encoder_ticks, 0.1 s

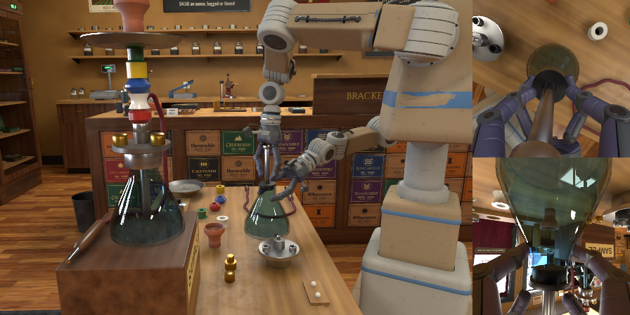R joints 22 0 -55 76 -15 -23 -72, 403 139 120, 44 76 -47, -86 50 0, 49, tips 0 -33 146, 0 32 146. L joints 101 2 -122 84 -67 11 -38, 409 140 181, 2 12 -99, 87 -49 -4, 36, tips 0 27 145, 0 -27 147. Torso joints 506. Base. Camera -4 1048 462, 48 -85 -22, -87 -49 -1
2293,2048,1425,2912,1883,1790,1223,49,0,-33,146,0,32,146,3199,2067,664,2999,1291,2175,1613,36,0,27,145,0,-27,147,506,0,0,2048

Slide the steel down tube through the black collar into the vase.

2292,2047,1423,2911,1884,1790,1222,34,0,-6,137,0,-8,130,3221,2103,684,3036,1292,2184,1613,37,0,27,145,0,-26,147,506,0,0,2048
